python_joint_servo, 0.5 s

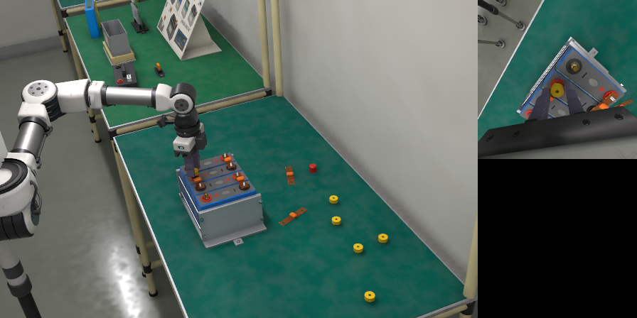R joints -93 104 94 99 76 84 -165, 617 352 159, 0 -1 -100, 35 94 -1, 30. Torso joints 646. Base. Camera 771 -1079 1160, -1 82 -57, 100 -4 -8
arm.servo_j([-1.623, 1.817, 1.641, 1.733, 1.330, 1.468, -2.875])
arm.gripper.move(0.030)
torso.move(0.646)
base.move(0.000, 0.000, 0.000)

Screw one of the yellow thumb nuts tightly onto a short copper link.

arm.servo_j([-1.623, 1.804, 1.630, 1.733, 1.341, 1.481, -2.677])
arm.gripper.move(0.013)
